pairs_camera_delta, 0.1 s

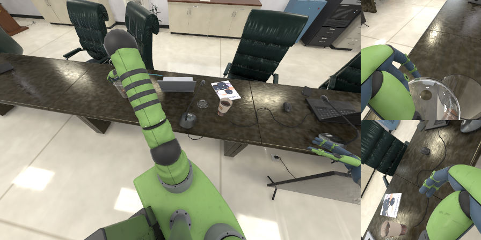R 556 103 498, -55 -47 69, 82 -12 56, 118, tips 15 -28 141, 23 110 144, 6 110 144. L -474 -314 935, -21 10 97, 91 -34 23, 68, tips 16 17 143, 16 -97 144, 7 -34 76. Camera 1595, 0 -56 -83

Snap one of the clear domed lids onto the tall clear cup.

R: position x=+0 y=+0 z=+0 rotation rx=+0.1 ry=+0.0 rz=+0.0 | L: position x=-11 y=-12 z=+9 grip=-3 thumb thumb_x=+0 thumb_y=-2 thumb_z=+0 index index_x=+0 index_y=+2 index_z=+0 middle middle_x=+0 middle_y=+0 middle_z=+1
